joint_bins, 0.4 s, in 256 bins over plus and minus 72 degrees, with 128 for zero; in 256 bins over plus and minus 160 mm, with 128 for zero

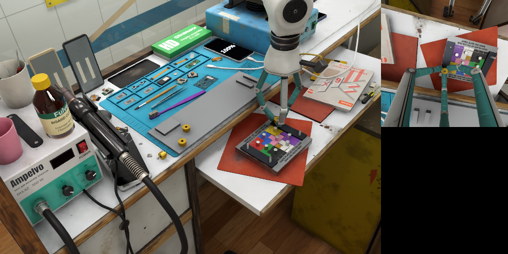R joints 144 37 -117 100 -69 79 162, 610 -109 751, -1 0 -100, 29 96 0, 13, tips 0 -12 199, 12 6 200, -11 6 199. Torso joints 76. Base. Camera 235 498 1339, 57 -49 -65, -70 -71 -8

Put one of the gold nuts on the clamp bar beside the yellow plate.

124 129 134 128 124 132 62 27 128 122 130 135 132 130 122 132 130 129 128 128 128
